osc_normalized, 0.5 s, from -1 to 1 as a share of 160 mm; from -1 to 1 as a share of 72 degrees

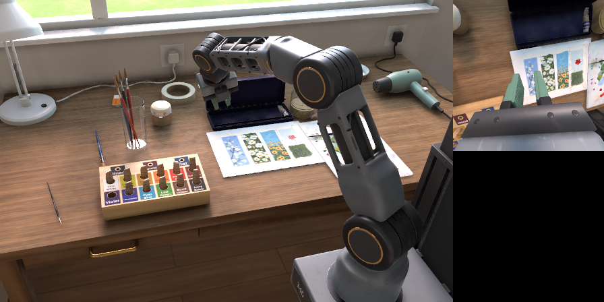R 240 -532 152, -22 -35 -91, -97 0 23, 22. Base. Camera 525 496 794, -23 -76 -61, -96 27 3

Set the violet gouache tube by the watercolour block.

[-0.726, -0.369, -0.064, 0.039, 0.043, -0.006, 0.53, 0.000, 0.000, 0.000]
